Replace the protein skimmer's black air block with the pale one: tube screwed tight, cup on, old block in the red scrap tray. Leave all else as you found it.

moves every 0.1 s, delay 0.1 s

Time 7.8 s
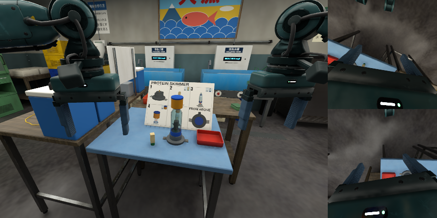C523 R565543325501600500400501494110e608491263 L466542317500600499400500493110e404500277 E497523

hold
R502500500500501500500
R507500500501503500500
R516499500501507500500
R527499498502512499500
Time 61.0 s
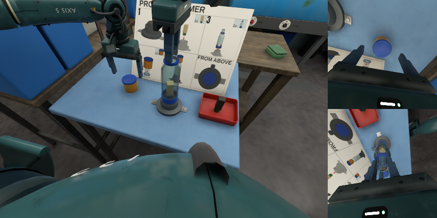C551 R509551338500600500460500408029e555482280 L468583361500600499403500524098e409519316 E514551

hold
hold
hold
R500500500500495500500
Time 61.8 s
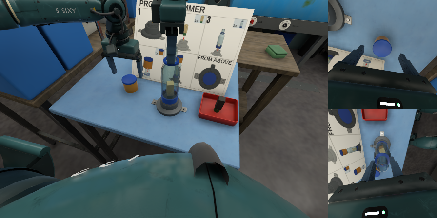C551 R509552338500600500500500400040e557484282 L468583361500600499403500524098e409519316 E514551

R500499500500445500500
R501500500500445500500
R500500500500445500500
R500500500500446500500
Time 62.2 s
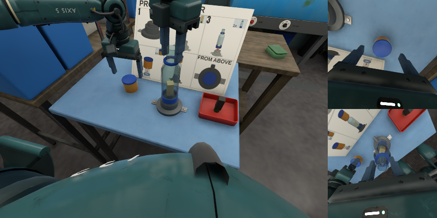C551 R509551338500600500572500430040e562489286 L468583361500600499403500524098e409519316 E514551

R500500500500446500500e506508505
R500500500500445500500
R500500500500445501500
R500500501500445501500
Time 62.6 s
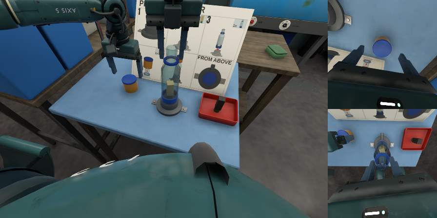C551 R509551338500600500600500502040e565493289 L468583361500600499403500524098e409519316 E514551

R501500500500445500500
R500500500500445500500
R500500500500445500500e503508504
R500500500500446500500
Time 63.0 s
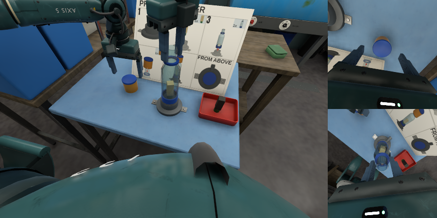C551 R509551338500600500569500572040e567498292 L468583361500600499403500524098e409519316 E514551

R500499500500445500500
R500500500500450500500
R500500501500469500500
R500500500
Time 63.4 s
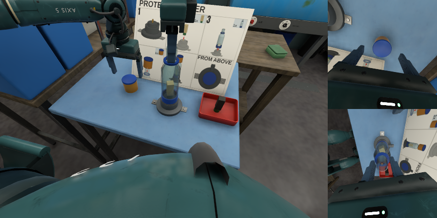C551 R509551338500600500503500600040e568501293 L468583361500600499403500524098e409519316 E514551

hold
R500500500500500500477
R500500500
hold
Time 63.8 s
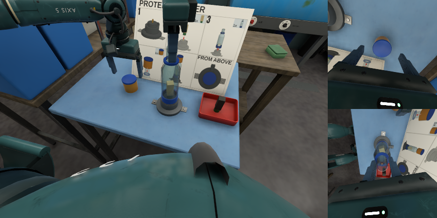C551 R509551338500600500499500600031e569502294 L468583361500600499403500524098e409519316 E514551

hold
R500501500500506500500
R500501500500526500500
R500501500500546500500
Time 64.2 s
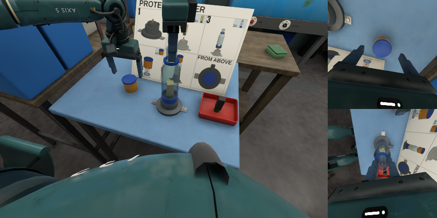C551 R509551338500600500506500600029e569502294 L468583361500600499403500524098e409519316 E514551

R500501501500555500500e497488494
R500501501500557500500
R500501501500558500500
R500501501500558500500
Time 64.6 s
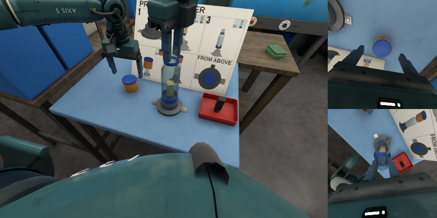C551 R509551338500600500582500557029e567497291 L468584361500600499403500524098e409519316 E514551

R500501501500558500500
R500502501500559500500
R500502501500558499500e492488492
R500502501500558499500
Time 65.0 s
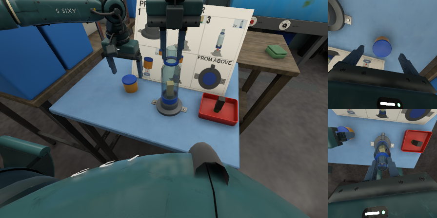C551 R509552338500600500599500488029e566494289 L468584361500600499403500524098e409519316 E514551

R500502501500558499500
R500502501500559499500
R500502500500559499500
R500502500500558499500
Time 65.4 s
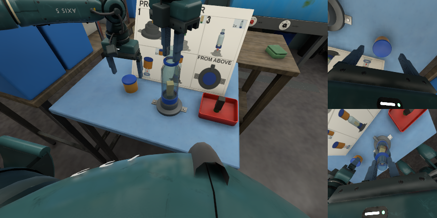C551 R509552338500600500557500418029e562489286 L468583361500600499403500524098e409519316 E514551

R500502500500558499500e486489490
R500503500499558499500
R500503500499558499500
R500503500499553499500
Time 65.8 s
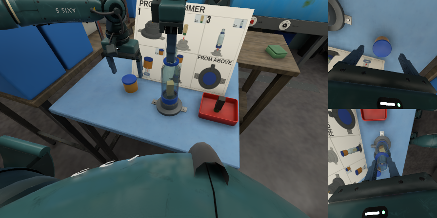C551 R509551339500600500478500403029e557484282 L468583361500600499403500524098e409519316 E514551

R500503499499533499500
hold
hold
R500500500500500500500
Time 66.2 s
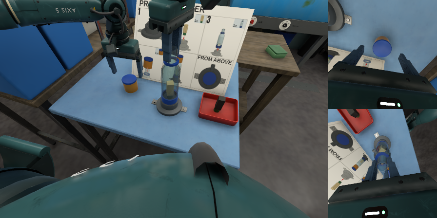C551 R509551338500600501441500419029e554482280 L468583361500600499403500524098e409519316 E514551

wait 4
R500500500500500500511
hold
hold
hold
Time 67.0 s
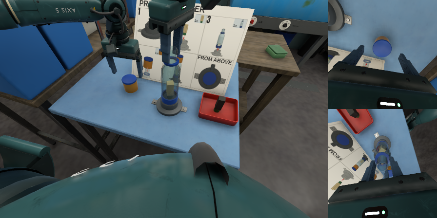C551 R509551338500600500441500419040e554482280 L468583361500600499403500524098e409519316 E514551

R500501500499490500500
R500502499499469500500
R500502500500453500500
R501501499500447500500
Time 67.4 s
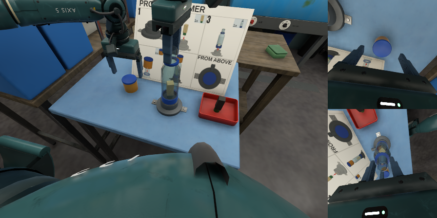C551 R509552338500600500466500406040e555483281 L468583361500600499403500524098e409519316 E514551

R501500500500447500500
R500500500500446500500
R500500501500446500500
R500500500500447500500
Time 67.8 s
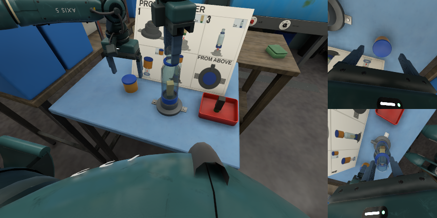C551 R509552338500600500541500409040e561487285 L468583361500600499403500524098e409519316 E514551

R500499500500447500500
R500500500500447500500e507508505
R500500500500446500500
R500500500500446500500
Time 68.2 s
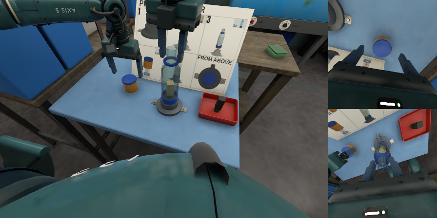C551 R509552338500600500593500463040e564492288 L468583361500600499403500524098e409519316 E514551

R500500500500447501500
R500500500500447500500
R500500500500446500500
R500500500500446500500e503508504
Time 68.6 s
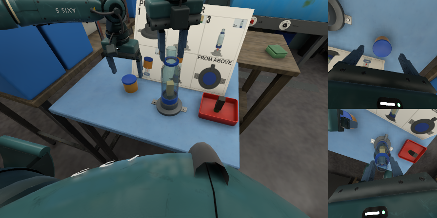C551 R509552338500600500592499539040e567496291 L468583361500600499403500524098e409519316 E514551

R501500501500447500500
R500500500500447500500
R500500500500456500500
R500500500500477500500
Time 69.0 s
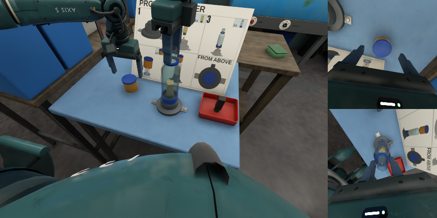C551 R509552338500600500540500592040e568500292 L468583361500600499403500524098e409519316 E514551

hold
hold
R500501500499500500477
hold
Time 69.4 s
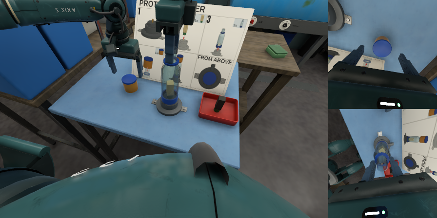C551 R509552338500600500528500596039e568501293 L468583361500600499403500524098e409519316 E514551

R500500500500500500500
hold
hold
hold
R500500501501510500500
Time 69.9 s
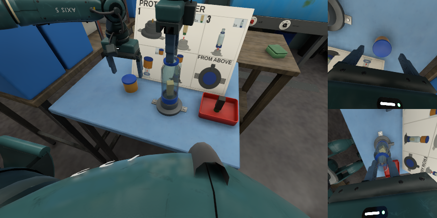C551 R509552338500600500528500596029e568501293 L468583361500600499403500524098e409519316 E514551

R500500501501532500500
R500500501501549500500
R500500501501555500500e496488494
R500500501501556500500
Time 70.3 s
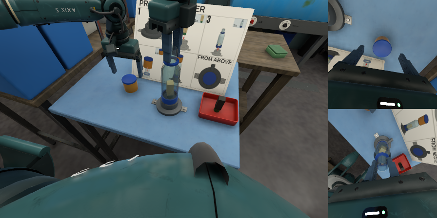C551 R509552338500600500570500571029e568499292 L468583361500600499403500524098e409519316 E514551

R500500501501557499500
R500500501500557499500
R500501501500556499500
R500501501500557499500e492487493
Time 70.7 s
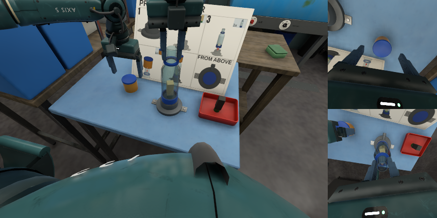C551 R509552338500600500600500498029e566495290 L468583361500600499403500524098e409519316 E514551

R500501501500556499500
R500501501500557499500
R500501500500556499500
R501501500500551499500
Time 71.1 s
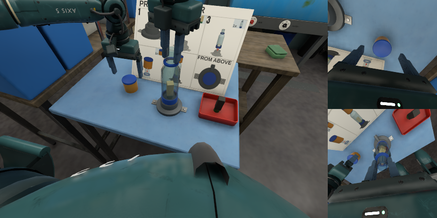C551 R509552338499600500567500426029e563490287 L468584361500600499403500524098e409519316 E514551

R501501500500541499500
R501501500499533499500
R500501500499529499500
R500501500499528499500
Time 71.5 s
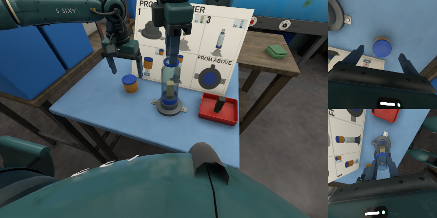C551 R509552338500600500516500401029e561487285 L468584361500600499403500524098e409519316 E514551

R500501500499529499500e490494494
R501501500499524499500
R500501500500514500500
hold
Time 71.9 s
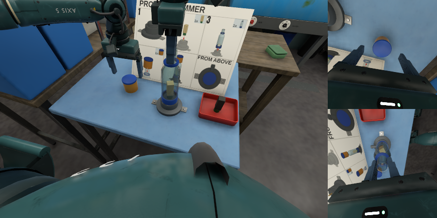C551 R509552338500600500482500402030e558485283 L468583361500600499403500524098e409519316 E514551

R500501500
hold
R500501500499501500518
hold
hold
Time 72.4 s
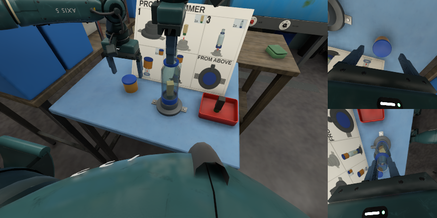C551 R509552338500600500480500402033e557484283 L468583361500600499403500524098e409519316 E514551

hold
R500495500 L500504500
R500486500 L500512500
R501476500 L500522500
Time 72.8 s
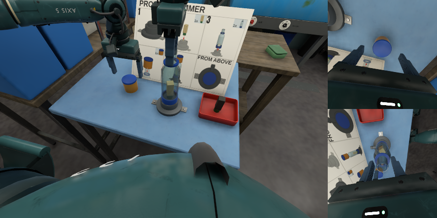C551 R509552338500600499479499402047e557485283 L468584361500600499403500524098e409519316 E514551

R504468499 L500530500
R515470500 L500533500
R532482501 L500528500
R547494502 L500518500
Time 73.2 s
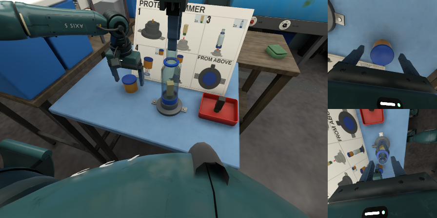C551 R511541338500600500479500402047e559482280 L468595361500600499403500524098e410524317 E514551

R555500502 L500508500
R558500501
R557500501
R550500501500500499500
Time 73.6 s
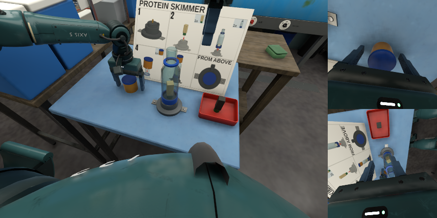C551 R533539339499600500479499402047e574480276 L467600361500600499403500524098e410526318 E514551

R538501501e526504493
R523500501e518506498
hold
R502500500
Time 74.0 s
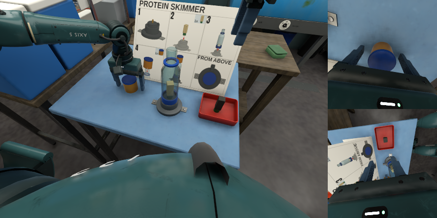C551 R549540339500600500479500402047e585481273 L467600361500600499403500524098e410526318 E514551

hold
L500500500500500500460
L500500500500500500460
L500500500500500500460
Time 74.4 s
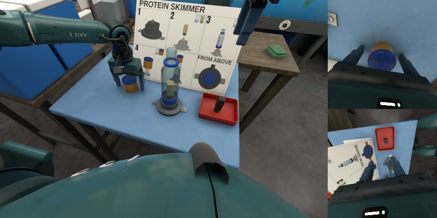C551 R550540339500600499479499402047e586482274 L467600361500600499403500524091e410526318 E514551

L500500500500500500460
hold
hold
hold
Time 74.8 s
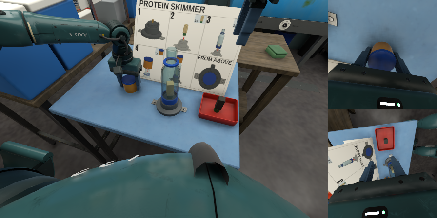C551 R550540339500600499479499402047e586482274 L467600361500600499403500523059e410526318 E514551

hold
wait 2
L500491500
L501480499
L506464497
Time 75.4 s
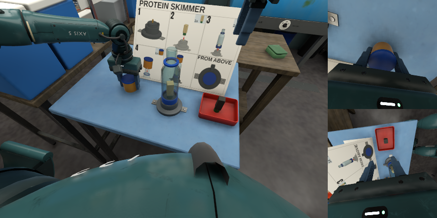C551 R550540339500600499479499402047e586482273 L468598361500600499403500524058e410525318 E514551

L511453494e503478497
L515448491e506475497
L517447490e508475497
L517447489
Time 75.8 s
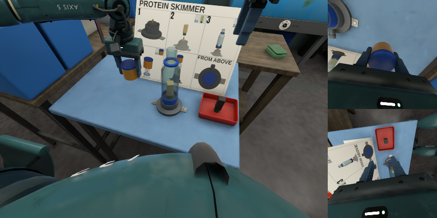C551 R550540339500600499479499402047e586481274 L472578359500600500403500524058e411517316 E514551

L517447490
L517447489
L517447490
L518446490e516475496
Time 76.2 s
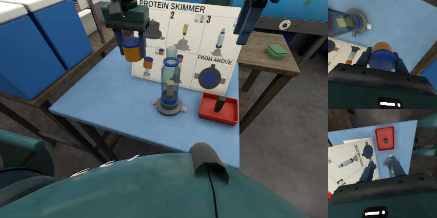C551 R550539339500600499479499402047e586482273 L479556354500600500403500524058e415508315 E514551

L518449489e519475496
L524452485e522476496
L531460481e525479497
L540474476e529482498
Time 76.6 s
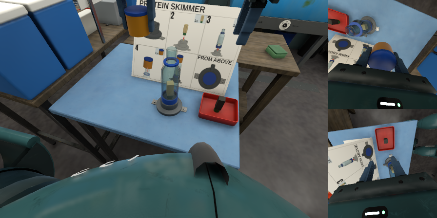C551 R550540339500600499479499402047e586482274 L488535349500600500403500524058e423498314 E514551

L544488473e530487500
L540500475e526492501
L530507481e519496502
L518515489e509502503
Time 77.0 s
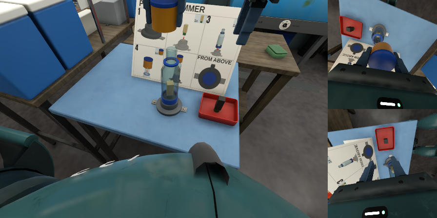C551 R550539339500600499479499402047e586482274 L506532338499600500403499524058e437492314 E514551

L507518496500500499500e500505503
L501513500
hold
hold
